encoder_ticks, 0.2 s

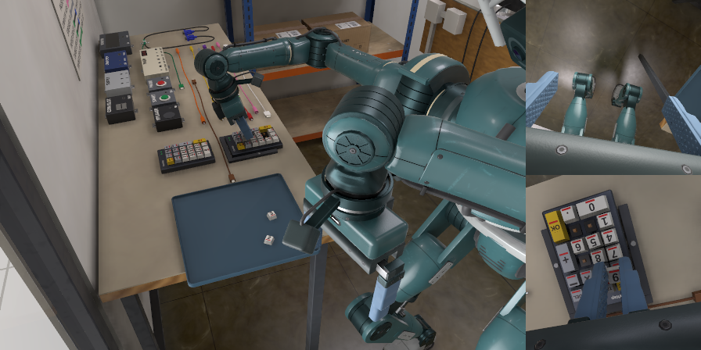R joints 108 91 -102 91 97 -115 20, 295 -535 863, -32 12 -94, 31 95 1, 14. L joints 125 13 -101 71 -57 99 -123, 479 41 1047, 0 0 -100, 0 -100 0, 110. Torso joints 252. Base. Camera 714 264 1465, -38 -67 -64, -85 53 -4
3278,3087,887,3088,3153,744,2279,14,3469,2194,896,2851,1399,3171,648,110,252,0,0,2048

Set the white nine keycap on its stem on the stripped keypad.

3276,3120,898,3092,3124,729,2218,9,3469,2194,896,2850,1398,3171,648,110,252,0,0,2048
